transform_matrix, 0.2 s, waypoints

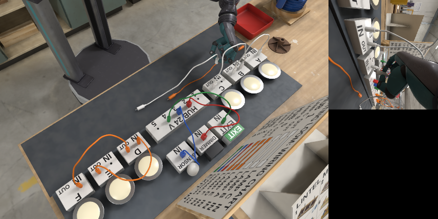R 745 -164 108, -30 -76 -58, 93 -36 0, 0, tips 18 36 104, 20 58 104, 7 33 70, -8 29 66, -17 29 61. Base. Camera 847 -764 769, -22 43 -87, 88 48 1
matrix: 0.210 0.932 -0.295 0.745 0.539 -0.362 -0.761 -0.164 -0.816 0.001 -0.578 0.108; gripper: 0.000; thumb: 0.018 0.036 0.104; index: 0.020 0.058 0.104; middle: 0.007 0.033 0.070; ring: -0.008 0.029 0.066; little: -0.017 0.029 0.061
base: 0.000 0.000 0.000

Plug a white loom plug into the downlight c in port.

matrix: 0.185 0.930 -0.317 0.792 0.434 -0.367 -0.823 -0.192 -0.882 0.014 -0.472 0.080; gripper: 0.001; thumb: 0.019 0.045 0.099; index: 0.021 0.049 0.098; ring: -0.008 0.029 0.063; little: -0.015 0.030 0.062
